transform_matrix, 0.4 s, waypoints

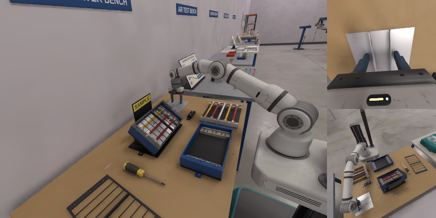R 762 -203 15, -2 1 -100, -100 -9 2, 64. Base. Camera 186 752 532, 53 -71 -46, -82 -56 -8
matrix: 0.089 -0.996 -0.016 0.762 -0.996 -0.090 0.012 -0.203 -0.013 0.015 -1.000 0.015; gripper: 0.064
base: 0.000 0.000 0.000

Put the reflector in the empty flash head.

matrix: 0.089 -0.996 -0.008 0.762 -0.996 -0.090 0.013 -0.203 -0.014 0.007 -1.000 0.015; gripper: 0.040
